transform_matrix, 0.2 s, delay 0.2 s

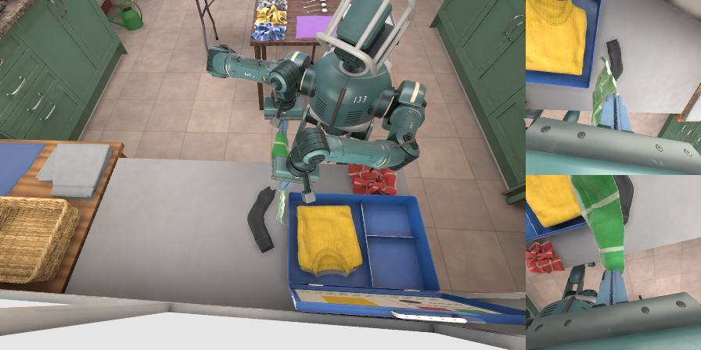R 353 -129 1107, 0 1 -100, 37 -93 -1, 2. L 537 -45 1107, 11 -23 -97, 37 -89 26, 2. Base. Camera 804 50 1725, -39 -24 -89, -43 90 -5
right matrix: 0.930 0.368 0.004 0.353 0.368 -0.930 0.008 -0.129 0.006 -0.006 -1.000 1.107; gripper: 0.002
left matrix: 0.923 0.368 0.109 0.537 0.384 -0.893 -0.234 -0.045 0.011 0.258 -0.966 1.107; gripper: 0.002
base: 0.000 0.000 0.000

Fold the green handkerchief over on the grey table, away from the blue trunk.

left matrix: 0.923 0.368 0.110 0.537 0.384 -0.893 -0.234 -0.046 0.012 0.259 -0.966 1.107; gripper: 0.000
